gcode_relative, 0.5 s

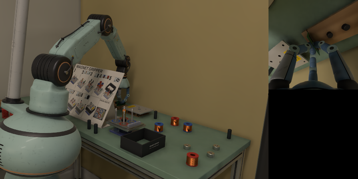R 554 196 46, 1 0 -100, 91 42 1, 0, tips 0 -7 146, 8 5 147, -6 3 146. Base. Camera -556 -921 472, 72 66 -22, 68 -73 5

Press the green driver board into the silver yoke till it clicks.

G91 G1 X2.5 Y-65.1 Z34.4 A0.0 B-0.1 C0.5 S0.0
M100 (thumb) 0.0 1.3 -0.8
M100 (index) -2.1 -2.1 -1.7
M100 (middle) 1.4 -0.4 -1.0
